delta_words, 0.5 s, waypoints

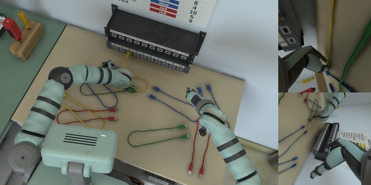R 260 976 443, 43 74 51, -77 0 64, 60, tips 13 -11 103, 13 88 104, 5 37 62. L -148 1207 680, -74 67 8, -10 0 -100, 4, tips 13 -28 105, 13 -53 106, 5 -36 63. Base. Camera 1219, 3 91 42, 100 -3 0

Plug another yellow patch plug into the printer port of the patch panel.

R right 0 close 1t500500500i501501500m500500500 L right 7 up 84 near 2 tipnear 1 cw 16 close 4t501487495i502512496m500500495 B500500500
